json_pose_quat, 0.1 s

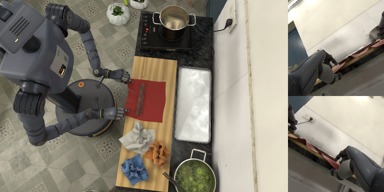R 430 -111 758, 83 16 -53, 53 3 85, 16, tips 15 25 124, 16 69 126, 7 43 74, -10 41 66, -21 39 60. L 423 90 763, 84 -10 -53, -53 1 -85, 17, tips 15 -25 124, 16 -69 126, 6 -44 74, -10 -40 66, -21 -39 60. Base. Camera 577 -389 2007, -4 30 -95, 99 14 1
{"right": {"position": [0.430, -0.111, 0.758], "rotation": [0.296, 0.578, 0.655, 0.385], "gripper": 0.016, "thumb": [0.015, 0.025, 0.124], "index": [0.016, 0.069, 0.126], "middle": [0.007, 0.043, 0.074], "ring": [-0.010, 0.041, 0.066], "little": [-0.021, 0.039, 0.060]}, "left": {"position": [0.423, 0.090, 0.763], "rotation": [0.310, -0.598, 0.638, -0.372], "gripper": 0.017, "thumb": [0.015, -0.025, 0.124], "index": [0.016, -0.069, 0.126], "middle": [0.006, -0.044, 0.074], "ring": [-0.010, -0.040, 0.066], "little": [-0.021, -0.039, 0.060]}, "base": [0.000, 0.000, 0.000]}

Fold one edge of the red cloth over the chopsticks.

{"right": {"position": [0.428, -0.112, 0.761], "gripper": 0.008, "thumb": [0.015, 0.030, 0.124], "index": [0.016, 0.062, 0.126], "middle": [0.006, 0.044, 0.074], "ring": [-0.010, 0.041, 0.065], "little": [-0.021, 0.039, 0.059]}, "left": {"position": [0.422, 0.090, 0.765], "gripper": 0.011, "thumb": [0.015, -0.028, 0.124], "index": [0.016, -0.065, 0.126], "middle": [0.006, -0.043, 0.074], "little": [-0.021, -0.039, 0.059]}}
